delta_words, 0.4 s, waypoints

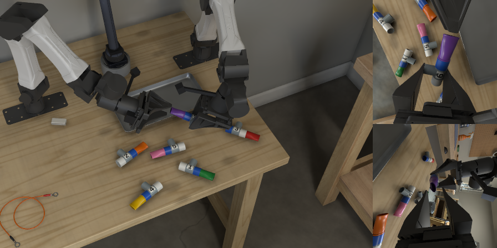R -13 1204 1005, 93 36 -10, 37 -93 8, 34. L 68 1235 988, -35 93 -9, 8 13 99, 45. Camera 2139, 3 78 62, 100 -4 0

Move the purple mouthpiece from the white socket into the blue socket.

R left 31 up 18 away 3 tipnear 1 cw 2 tipleft 3 close 1 L right 6 down 10 away 16 tipnear 8 cw 28 tipright 6 close 5
